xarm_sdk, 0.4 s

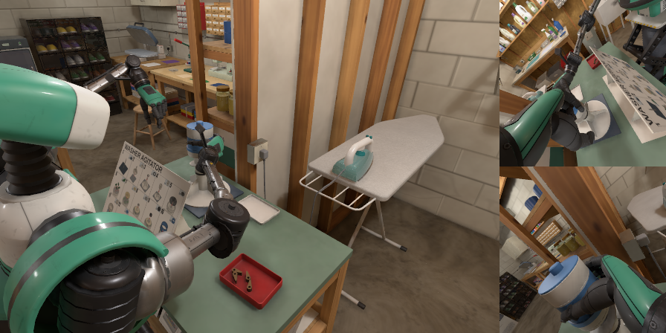R 593 313 256, 10 97 -24, 99 -10 3, 90, tips 24 -8 125, 21 98 125, 4 97 126, -12 93 122, -28 94 107. L 473 450 323, 0 0 -100, -11 99 1, 28, tips 16 -17 124, 15 -76 125, 6 -43 74, -10 -40 66, -21 -39 60. Base. Camera -12 -541 738, 61 61 -50, 71 -71 0
right.set_servo_cartesian([593.2, 313.0, 256.5, 172.1, -76.2, 92.2])
right.set_gripper_position(798)
right.move_thumb(24.0, -7.6, 124.6)
right.move_index(21.0, 98.3, 125.3)
right.move_middle(3.5, 96.6, 125.7)
right.move_ring(-12.0, 93.2, 121.9)
right.move_little(-27.8, 94.1, 107.3)
left.set_servo_cartesian([473.3, 450.5, 323.2, 179.7, -0.1, -173.8])
left.set_gripper_position(244)
left.move_thumb(15.6, -17.4, 124.4)
left.move_index(14.8, -76.3, 125.4)
left.move_middle(6.0, -43.4, 74.0)
left.move_ring(-10.3, -39.7, 65.7)
left.move_little(-21.2, -39.4, 59.6)
base.move(0.0, 0.0, 0.0)

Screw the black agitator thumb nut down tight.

right.set_servo_cartesian([592.7, 309.7, 252.8, 173.3, -76.1, 90.8])
right.set_gripper_position(662)
right.move_thumb(21.2, 32.1, 126.5)
right.move_index(20.5, 78.4, 127.0)
right.move_middle(3.4, 86.4, 124.7)
right.move_ring(-12.4, 88.4, 122.4)
right.move_little(-27.8, 94.9, 107.4)
left.set_servo_cartesian([473.9, 451.8, 322.3, 179.8, -0.2, -173.8])
left.move_thumb(15.5, -17.5, 124.4)
left.move_index(14.8, -75.4, 125.3)
left.move_middle(5.8, -43.7, 73.8)
left.move_ring(-10.4, -39.8, 65.9)
left.move_little(-20.9, -39.4, 59.5)
base.move(-0.1, 0.1, 0.0)
